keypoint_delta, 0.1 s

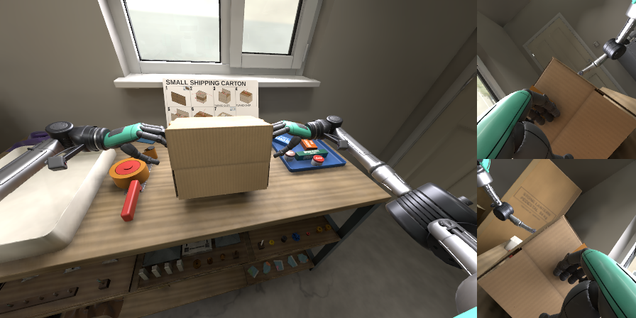R 126 297 439, -70 70 -13, -69 -71 -11, 59, tips 15 9 124, 20 83 125, 4 83 125, -12 85 122, -27 87 109. L -209 291 377, 70 69 16, -68 72 -14, 58, tips 14 -9 124, 21 -82 126, 5 -83 125, -13 -85 122, -28 -87 109. Base. Head -14 25. Camera 433, 4 62 78, 100 -6 0

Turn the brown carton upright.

R492499513511498447493481475t500500500i500508500m499515499r500499500l500500500 L505499514512498448516481480t500500500i501492500m500485500r500500500l500499500 B500500500
